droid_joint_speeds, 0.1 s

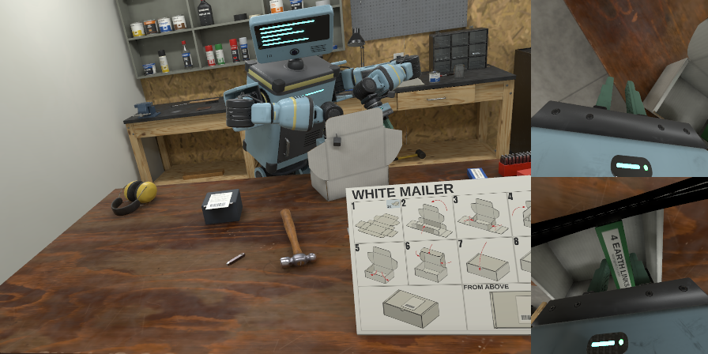R joints 124 38 -106 105 -81 80 -96, 476 -170 82, -2 1 -100, -33 -94 0, 36. L joints 119 34 -95 124 -117 88 -84, 484 114 130, 53 4 -85, 8 -100 0, 22. Torso joints 451. Base. Camera 1516 -1074 633, -80 47 -37, 55 82 -15

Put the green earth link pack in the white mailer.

[-0.36, -0.08, -0.18, -0.13, -0.33, -0.32, 0.01, 0.77, -0.01, -0.01, 0.00, -0.03, 0.00, -0.01, -0.02, 0.80, 0.001, 0.000, 0.000, 0.00]
